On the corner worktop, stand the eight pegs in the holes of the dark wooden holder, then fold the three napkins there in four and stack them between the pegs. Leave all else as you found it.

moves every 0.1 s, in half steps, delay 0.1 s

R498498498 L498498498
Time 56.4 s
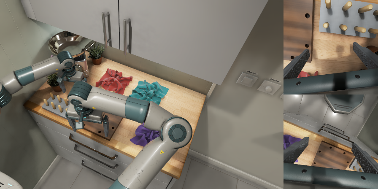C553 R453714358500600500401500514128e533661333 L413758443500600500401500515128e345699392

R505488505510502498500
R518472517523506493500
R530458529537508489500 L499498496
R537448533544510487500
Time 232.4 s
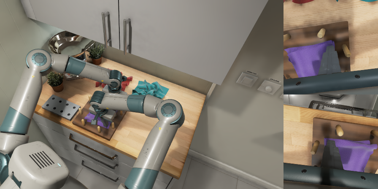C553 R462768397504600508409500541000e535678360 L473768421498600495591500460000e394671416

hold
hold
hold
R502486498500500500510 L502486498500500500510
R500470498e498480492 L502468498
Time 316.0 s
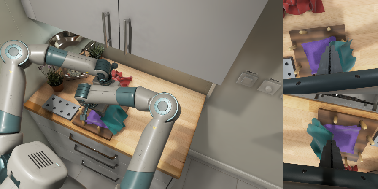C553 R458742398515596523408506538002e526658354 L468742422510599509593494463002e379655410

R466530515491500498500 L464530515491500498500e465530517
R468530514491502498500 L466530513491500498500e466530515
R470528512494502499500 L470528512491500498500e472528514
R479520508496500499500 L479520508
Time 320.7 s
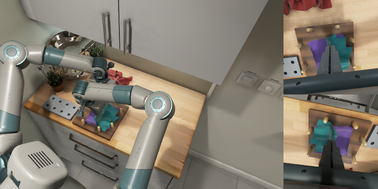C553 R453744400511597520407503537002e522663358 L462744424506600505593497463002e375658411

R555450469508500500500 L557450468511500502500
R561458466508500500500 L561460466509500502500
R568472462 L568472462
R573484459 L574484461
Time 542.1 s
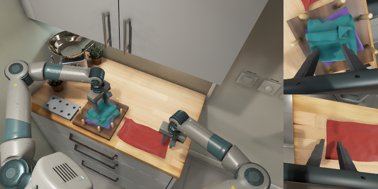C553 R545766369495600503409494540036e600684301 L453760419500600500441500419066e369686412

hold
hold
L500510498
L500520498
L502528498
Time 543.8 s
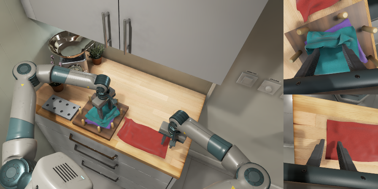C553 R545766369495600503409494540036e600685301 L461766414500600500441500420066e376689414

L521500482
L521500482
L521500482
L521498482
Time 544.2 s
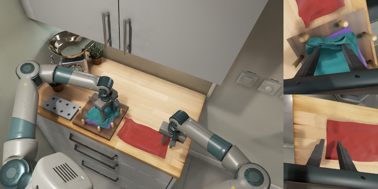C553 R545766369495600503409494540036e600685301 L464766411500600500441500420066e380688414

L519498484
L514498487
hold
hold
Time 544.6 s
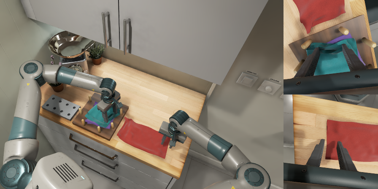C553 R545766369495600503409494540036e600685301 L467766409500600500441500420066e383688415

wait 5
L498498500
hold
hold
hold
L498504498
hold
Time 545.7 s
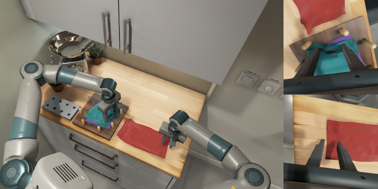C553 R545766369495600503409494540036e600685301 L468766409500600500441500420066e383688415

L498490498
L496470501500500500490
L489460504500500500490
L481460508500498500490
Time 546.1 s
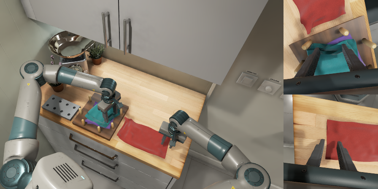C553 R545766369495600503409494540036e600685301 L468765409500600500441500420056e383687415

L472474514500496500479
L467486517500494500460
L463496519500492500477
L465504517
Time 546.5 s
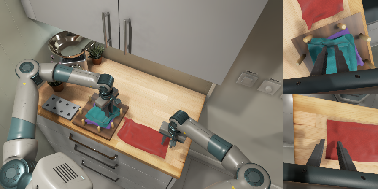C553 R545766369495600503409494540036e600685301 L464760411500600500442500419016e379686414

L474514513500494502500
L483524505e492510502
L496526501e503508504
L507524495
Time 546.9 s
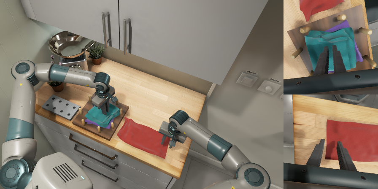C553 R545766369495600503409494540036e600685301 L460762413500600500445500417012e375687413

L517516491
L522510486
L523504483
L525502483
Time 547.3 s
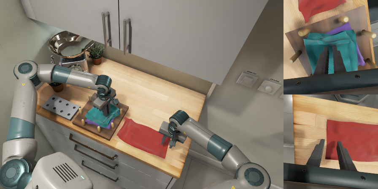C553 R545766369495600503409494540036e600684301 L462765413499600500445500417012e378688414

L525500483
L523500483
L520502486
L514504489
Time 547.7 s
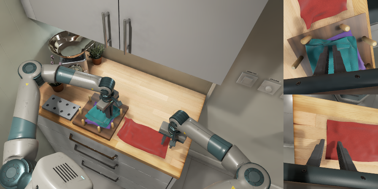C553 R545766369495600503409494540036e600684301 L466766410499600500445499417012e382688415

L509506494
hold
L502488498
L500468498
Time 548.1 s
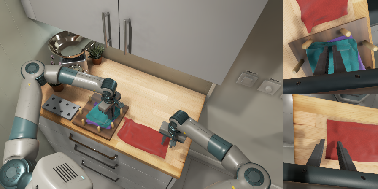C553 R545766369495600503409494540036e600684301 L468767409499600500445499417012e384688415

L501450496
L501442496500498498505
L505442493500488498500
L507444493500474500504e508462490
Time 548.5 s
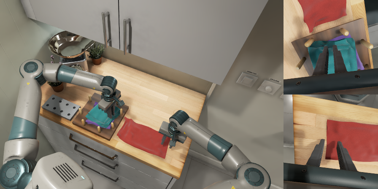C553 R545766369495600503409494540036e600684301 L468761409500600500445500416017e384685414

L510444490500462500500
L514444487500456500504
L516448487502458500500
L514454487502462500500
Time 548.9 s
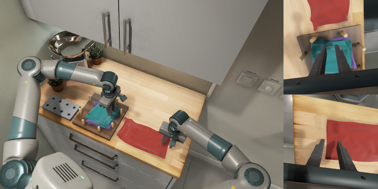C553 R545766369495600503409494540036e600684301 L470752407500600500460500408025e385679413

L508468490500474500500
hold
L500492498500494500500
hold
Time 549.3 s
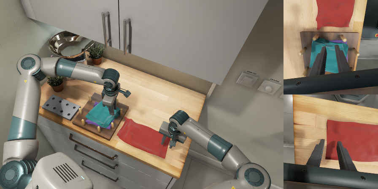C553 R545766369495600503409494540036e600684301 L472747406500600500476500403025e387675411

hold
hold
R500516500498496500497
R502532502498492500500e498514513
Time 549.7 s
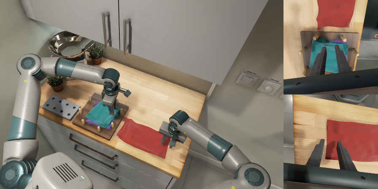C553 R545766369495600503409494540036e600684301 L472746406500600500477500403025e387675411

R505544505500488500500
R505542505500488500500
R505532503
R502524500
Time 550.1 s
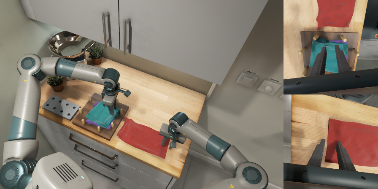C553 R546772370495600502406494535033e600687302 L472746406500600500476500403025e387675411

R500518498
R498514498
R498508498
hold
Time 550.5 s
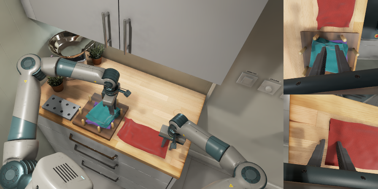C553 R546776370494600502406494534033e600689303 L472746406500600500476500403025e387675411

hold
R496502499500500500495
R496502499500500500490
R492502502
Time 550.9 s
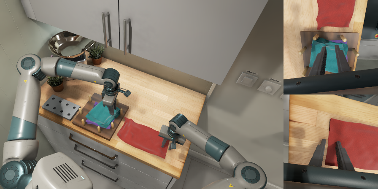C553 R546776370495600502406495534024e600689303 L472746406500600500476500403025e387675411

R492502502500500500494
R490502502
R490502500500500500495
R490502500
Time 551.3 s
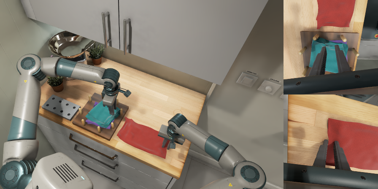C553 R545776371495600502406495534014e600689304 L472746406500600500476500403025e387675411

R490502500500500500495
hold
R492504500500500500495
R492504500500500500495
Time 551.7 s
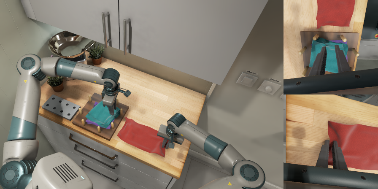C553 R544775371495600502406495534007e600689305 L472746406500600500476500403025e387675411

R492506500
hold
hold
hold
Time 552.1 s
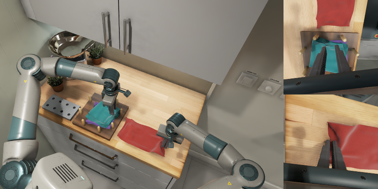C553 R544775371495600502406495534007e599689305 L472746406500600500476500403025e387675411

hold
R502498498501502504500 L507500495500490500500
R506488497501502506500 L515500491500478500500
R511480494502504508490 L524502487500466498500
R517476493502506508500 L529502484498458498503
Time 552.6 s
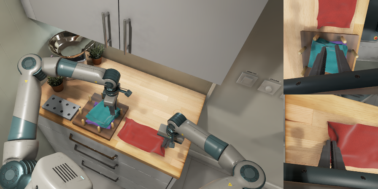C553 R544774371493600502406493535004e600689304 L473747406500600500483500402025e388675411

R524476489 L533502481498452498500
R530478488e512498469 L533502481498450498500
R536484487e512494467 L533502481500450498500
R540490486 L533504481500450498500
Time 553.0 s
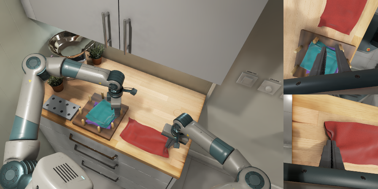C553 R548771370490599503408490537002e602689299 L478747403500600499508499400025e393673411

R540494486 L533504481500452498500e537484493
R542494486 L533502481500450498500
R540494484 L533502483500450498500
R538494484 L533502481500450498500
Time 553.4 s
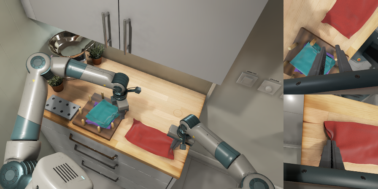C553 R555770368490599503408490537002e604689294 L484748400501600499535498406028e398671410

R526496489 L533504483498452498500
L531506484498452498503
L528510486498452498500
L528516484500452498500
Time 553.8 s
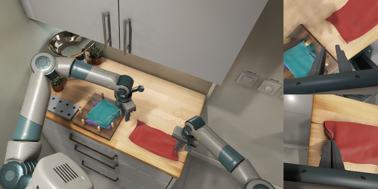C553 R559770366490599503408490537002e605690290 L490749398502600498558497419028e404669409

L531526484500452498500
L537540481500452498505
L539552480497452496500
L537560481497454496500
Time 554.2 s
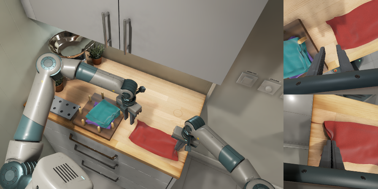C553 R559770366490599503408490537002e605690290 L495753395503600498578497437033e409668408

L533560483497458496500e543520500
L528554486498464498500
L518536490500476498500
hold
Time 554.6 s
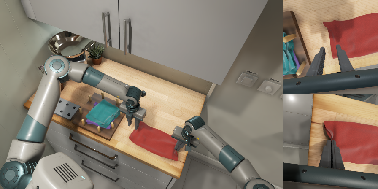C553 R559770366490599503408490537002e605690290 L501763393504600497590495456033e416671408

hold
hold
hold
hold
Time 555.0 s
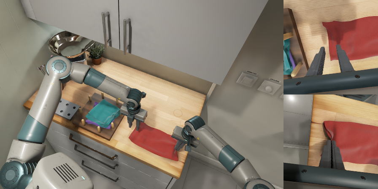C553 R559770366490599503408490537002e605690290 L501764392505600498591494460033e418672407

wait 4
L500512500500502500500
L503526504500506500503
R496498501 L507540505500508500500
L507544507500510500500
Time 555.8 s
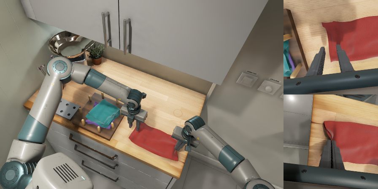C553 R559770366490599503408490537002e605690290 L502767393505600498591495458036e418673408

L507540505
L505532503500506500500
R498496498502500500500 L502522502
L500516500
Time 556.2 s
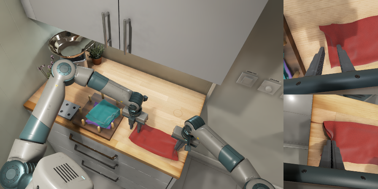C553 R559770366490599503408490537002e605690290 L503773394505600497589495454036e420677409

L498512500
L498512498
hold
hold
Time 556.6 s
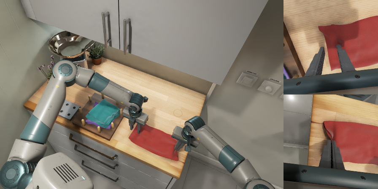C553 R559770366490599504408490537002e605690289 L504776394505600497589495454036e421679409

hold
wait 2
L500500498500500498495
L502500498500500498489
L503500495
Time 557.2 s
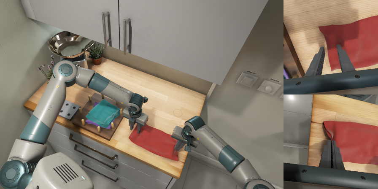C553 R559770366490599504408490537002e605690289 L504776394505600497589495454031e421679409

L505500495500500500494
R498498498 L505502495
L505500495500500500494
L503500495
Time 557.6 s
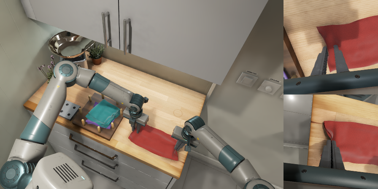C553 R559770366490599504408490537002e605690289 L504776393505600497589495454019e422679409

L503502495500500498495
L503502495
L505502495500500500495
L505502495500500500495
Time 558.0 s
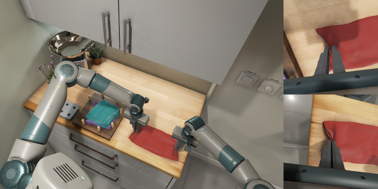C553 R559770366490599504408490537002e605690289 L505776393505600497589494454009e423680409

hold
hold
hold
L500504498500500500490
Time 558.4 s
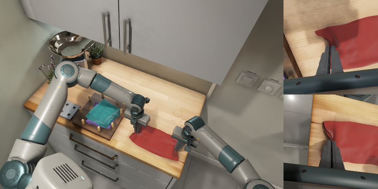C553 R559770366490599504408490537002e605690289 L506775392505600497589494454004e424679409

hold
hold
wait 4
R494490501 L497494496
R489482504500502502500 L499478496502498500500
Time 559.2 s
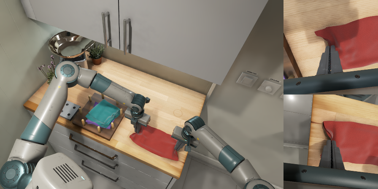C553 R559770366490599504408490537002e605690289 L506775392505600497589494454003e424679409

R485472507502504502500 L499464496502496502500
R483468507503504504500 L499454496
R483466505 L501448496502496502500
R483468505503504504500 L501446496502496502500
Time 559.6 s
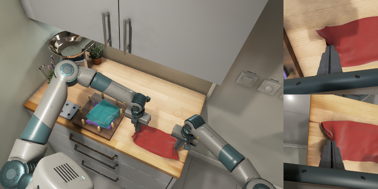C553 R558767367490599505408489538002e605689290 L507771392505600498589495455002e424677408

R483470505 L501448496502494502500
R485472507 L502452498
R489480504502502502500 L500466498502496500500
hold
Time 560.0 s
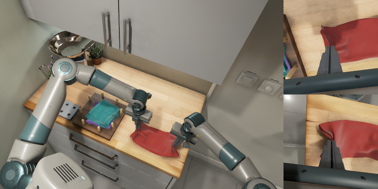C553 R555762368488599506409487540002e604687290 L507763391504600499591496458002e424672406

hold
L498496498
hold
hold
L498516498
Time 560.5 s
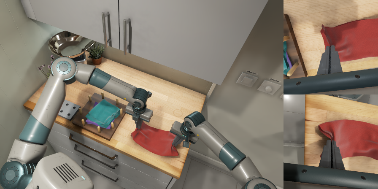C553 R555761369488599507409486540002e604687290 L507761392504600500591496458002e424670405

L496534501498502500500e509520506
L496552501
L496556503498502500500
L496552503498502500500
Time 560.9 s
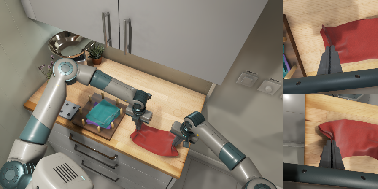C553 R555761369488599507409486540002e604687290 L507766392504600499591496458002e424672406

L496544501
L496534501
L498524498500500500512
L498514498
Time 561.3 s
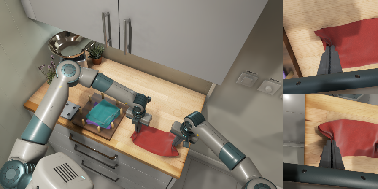C553 R555761369488599507409486540002e604687290 L507773392503600498590496457003e426677407

hold
hold
L498498498500500500513
L498498498
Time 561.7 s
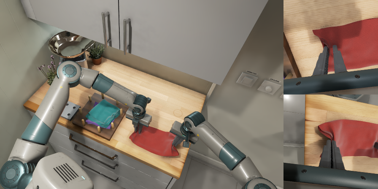C553 R555761369488599507409486540002e604687290 L507775392503600498590497457026e426678408

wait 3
L498502498
L498506498
L498508498
L496508499
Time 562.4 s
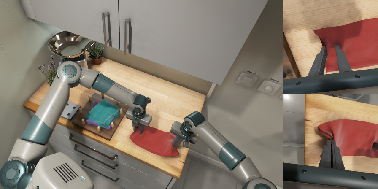C553 R555761369488599507409486540002e604687290 L507775392503600498590497457027e426678408

hold
hold
L498504498500500498496
L500504498500500498490
